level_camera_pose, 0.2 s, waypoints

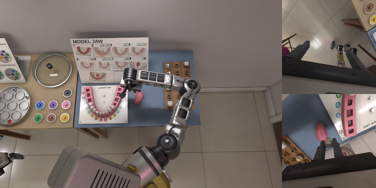R -61 1092 391, 1 100 0, -96 1 28, 22. L -591 949 -10, 0 100 0, 79 0 61, 110. Base. Camera 1207, -1 95 32, 100 1 0
R485773348501600500404501528022 L352737248500600500579500561110 B500500500

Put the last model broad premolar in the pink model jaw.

R458775333500600500408500539000 L352737247500600500579500561110 B499500500
